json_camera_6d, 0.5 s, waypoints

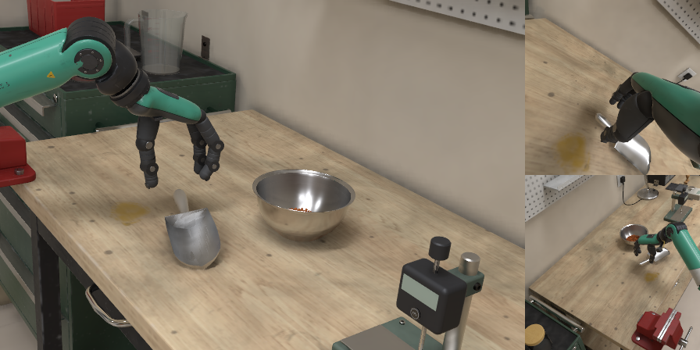R -143 -8 1218, 2 90 43, 89 -22 41, 69, tips 21 13 156, 30 102 158, 5 102 157. Camera 561, 7 -92 -39
{"arm": {"position": [-0.143, -0.008, 1.218], "rotation": [-0.463, -0.376, 0.802, 0.886, -0.219, 0.409], "gripper": 0.069, "thumb": [0.021, 0.013, 0.156], "index": [0.030, 0.102, 0.158], "middle": [0.005, 0.102, 0.157]}}

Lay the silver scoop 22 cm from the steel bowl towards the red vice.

{"arm": {"position": [-0.125, 0.014, 1.151], "rotation": [-0.284, -0.390, 0.876, 0.958, -0.145, 0.246], "gripper": 0.105, "thumb": [0.021, -0.005, 0.153], "index": [0.029, 0.121, 0.155], "middle": [0.006, 0.121, 0.154]}}
